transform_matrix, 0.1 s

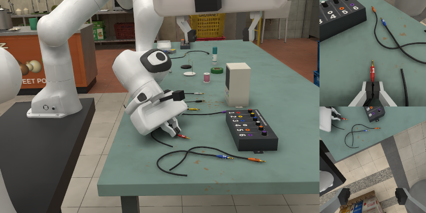R 527 -383 336, 11 9 -99, 87 -49 5, 80. L 483 -71 17, 54 -48 -69, -67 -74 0, 3. Camera 405 -872 407, 4 93 -36, 100 -6 -4
right matrix: 0.484 0.868 0.109 0.527 0.865 -0.494 0.088 -0.383 0.131 0.052 -0.990 0.336; gripper: 0.080
left matrix: 0.514 -0.670 0.536 0.483 -0.465 -0.743 -0.482 -0.071 0.721 -0.001 -0.693 0.017; gripper: 0.003

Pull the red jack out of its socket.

left matrix: 0.515 -0.669 0.536 0.483 -0.464 -0.743 -0.482 -0.071 0.721 0.000 -0.693 0.017; gripper: 0.024
